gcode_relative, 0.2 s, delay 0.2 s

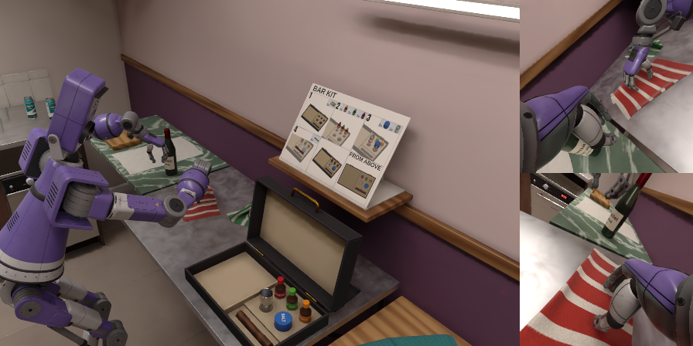R 596 50 20, -1 -1 -100, 33 94 -1, 56, tips 15 11 124, 21 82 126, 4 82 125, -12 83 121. L 516 255 146, -1 0 -100, -91 41 0, 25, tips 15 -27 125, 21 -67 125, 4 -67 125, -13 -67 122. Base. Camera -170 -1491 1077, 51 71 -48, 81 -59 0

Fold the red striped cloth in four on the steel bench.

T1 G91 G1 X0.2 Y0.4 Z-0.6 A0.0 B0.0 C0.0 S56.1
T1 M100 (thumb) 0.0 1.1 0.2
T2 G91 G1 X0.0 Y0.0 Z0.0 A0.0 B0.0 C0.0 S24.7
